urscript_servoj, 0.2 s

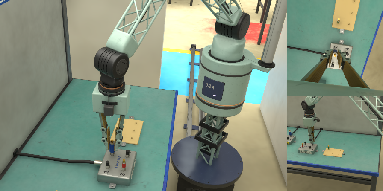R joints 2 51 82 0 47 147, 933 -38 976, 0 0 -100, -51 86 0, 20. Torso joints 197. Base. Camera 1625 582 1771, -69 -49 -53, -60 80 5
servoj([0.0417, 0.8840, 1.4384, -0.0007, 0.8242, 2.5698])
rq_move(226)
set_torso([0.197])
set_base([0.000, 0.000, 0.0000])

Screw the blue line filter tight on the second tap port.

servoj([0.0421, 0.8839, 1.4386, 0.0010, 0.8236, 2.7736])
rq_move(255)
